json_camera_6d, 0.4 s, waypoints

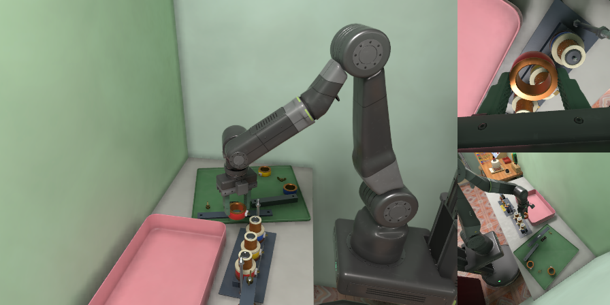R 25 167 992, 2 88 48, 92 -21 34, 54. Base. Camera 795, -3 -88 -48
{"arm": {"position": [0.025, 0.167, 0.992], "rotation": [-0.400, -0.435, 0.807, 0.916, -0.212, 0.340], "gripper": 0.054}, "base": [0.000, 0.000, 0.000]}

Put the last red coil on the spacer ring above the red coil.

{"arm": {"position": [0.043, 0.228, 0.895], "rotation": [-0.499, -0.400, 0.769, 0.866, -0.261, 0.427], "gripper": 0.044}, "base": [0.000, 0.000, 0.000]}
